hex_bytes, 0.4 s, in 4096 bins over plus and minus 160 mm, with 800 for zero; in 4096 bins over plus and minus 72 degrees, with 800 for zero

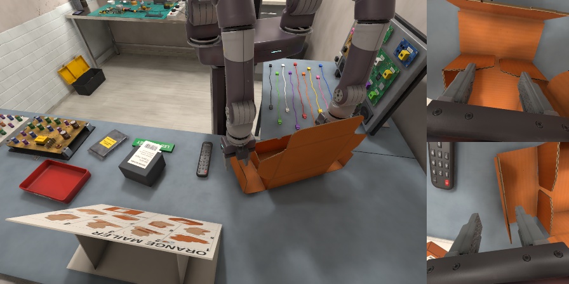R 68 550 391, 2 100 -1, 96 -1 28, 55. L 392 572 491, 0 100 0, 22 0 -98, 69. Base. Camera 659, -1 75 66, 100 2 0

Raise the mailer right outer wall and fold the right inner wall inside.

7765A2A9780A80680969F7FB802800800800800423800800800
